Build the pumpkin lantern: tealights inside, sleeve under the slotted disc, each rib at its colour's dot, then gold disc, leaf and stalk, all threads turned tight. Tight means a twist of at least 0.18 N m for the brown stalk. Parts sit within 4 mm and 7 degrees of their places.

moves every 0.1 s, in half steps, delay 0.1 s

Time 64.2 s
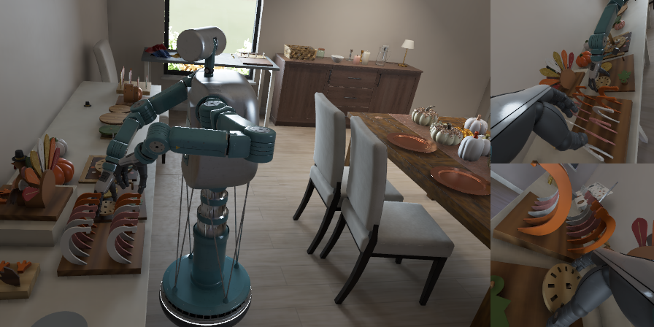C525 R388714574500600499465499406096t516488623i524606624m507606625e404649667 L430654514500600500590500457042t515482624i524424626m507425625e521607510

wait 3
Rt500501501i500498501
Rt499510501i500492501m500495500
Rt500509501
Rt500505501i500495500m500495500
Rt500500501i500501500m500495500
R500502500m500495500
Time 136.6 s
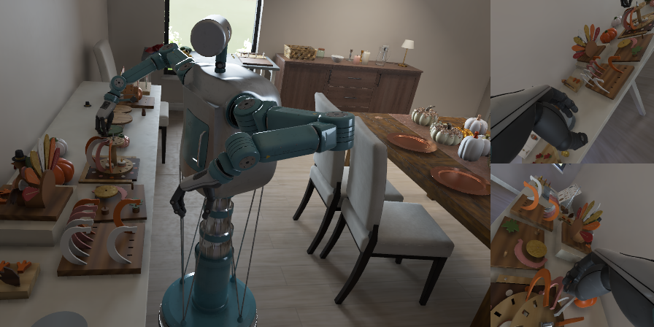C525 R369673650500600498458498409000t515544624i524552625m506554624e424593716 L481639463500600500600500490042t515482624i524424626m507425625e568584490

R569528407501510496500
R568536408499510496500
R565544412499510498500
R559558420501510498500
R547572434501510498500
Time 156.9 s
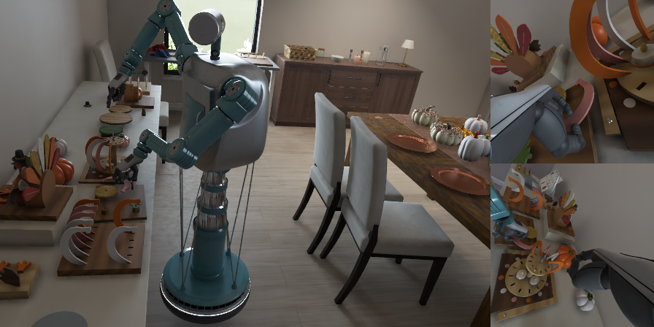C525 R366651698500600500442500418000t533578595i529610621m506540564e416549745 L393714626500600500579500561010t517471606i518436608m506456565e458655584

L500458500
L500454500
L500464500
L500482500
hold
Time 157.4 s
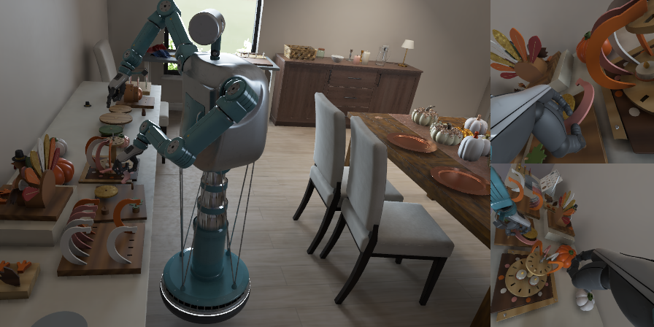C525 R366651698500600500442500418000t533578595i529610621m506540564e416549745 L393705626500600500579500561010t517471606i518436608m506456565e457653582

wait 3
Rt500498502i499500500m500500501
Rt499484516i498499501m500499513
Rt494460529i496497503m499511541
Rt488425526i496499502m500541556
Rt487435514i497495502m500564544
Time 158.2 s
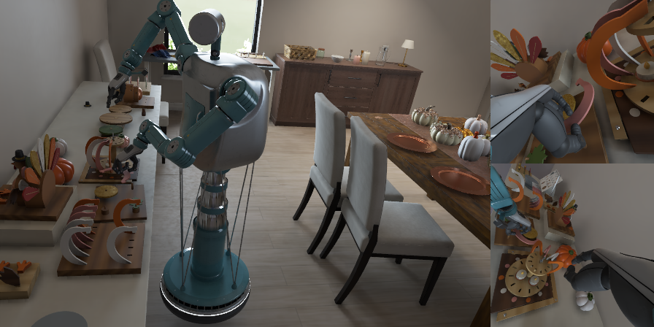C525 R366651698500600500442500418009t530552618i526609623m506542594e416549745 L393705626500600500579500561010t517471606i518436608m506456565e457653582

Rt488456501i498497501m502554519
Rt492477496
Rt496487497m501511499
hold
hold
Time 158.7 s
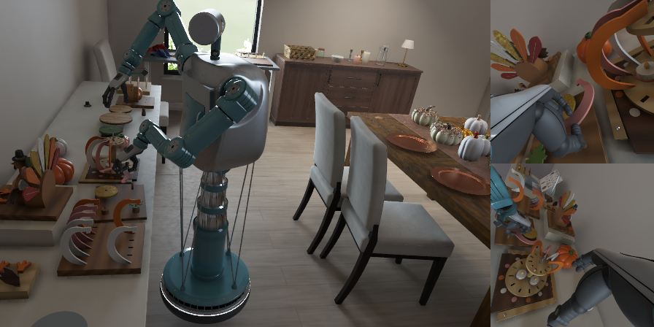C525 R366651698500600500442500418096t515489623i524606624m507606625e416549745 L393705626500600500579500561010t517471606i518436608m506456565e457653582

hold
R497498497498502501500t500499500
R489492493493506502500
R482488489488508505500
R475482487486512507500
R468476481481516507500
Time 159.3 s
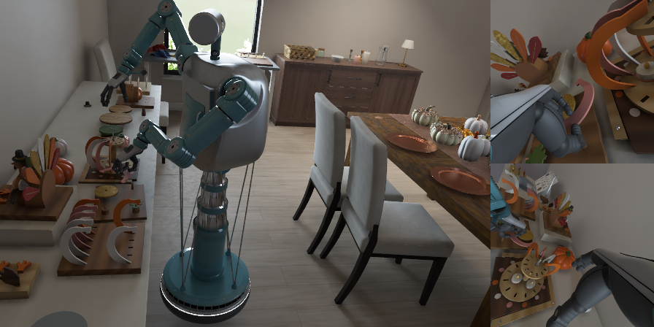C525 R363649697497600494439494421096t515488623i524606624m507606625e417552749 L393705626500600500579500561010t517471606i518436608m506456565e457653582

R461468475475518510500
R458462472470520511500
R454456469467522508500
R452450464463522507500
R451444458459522506500
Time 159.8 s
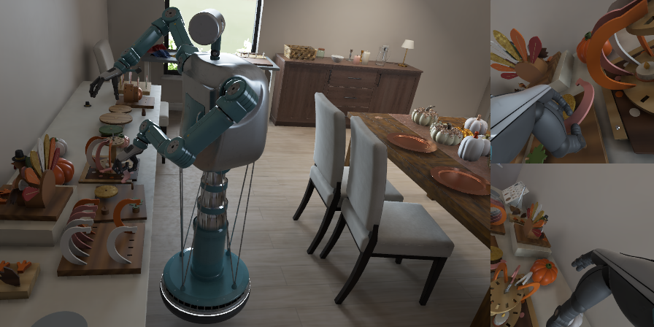C525 R351638688486594468426468440096t515488623i524606624m507606625e420564759 L393705626500600500579500561010t517471606i518436608m506456565e457653582

R453438452456522503500
R454430446454518500500e483590526
R460422440453514498500
R466414433452510495500
R475406425453506491500e455586492
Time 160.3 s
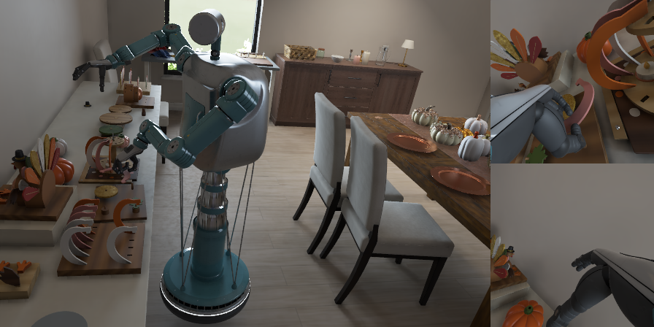C525 R340621674479577439419451466096t515488623i524606624m507606625e415585765 L393705626500600500579500561010t517471606i518436608m506456565e457653582

R485398417455498490500e445582481
R499392411458492489500
R506394408461490483500e429552454
R504420414470492467500e429536442
R492472421484496444500e429518433
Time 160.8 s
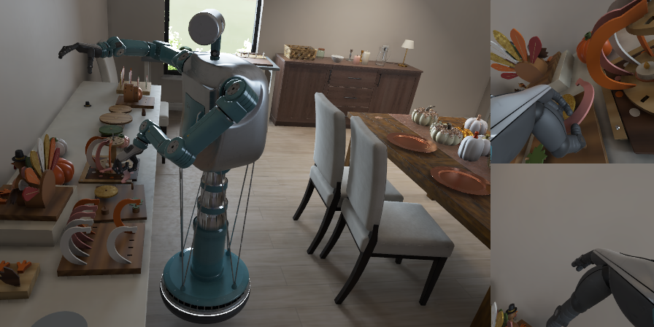C525 R339594651490551414414453482096t515488623i524606624m507606625e398601755 L393705626500600500579500561010t517471606i518436608m506456565e457653582

R484532436502504422500e434506429
R487568447519510414500e442494431
R501578457529512417500e450482433 Le495496495
R518570465535512422500e456474432
R531558475541510430500e462466432
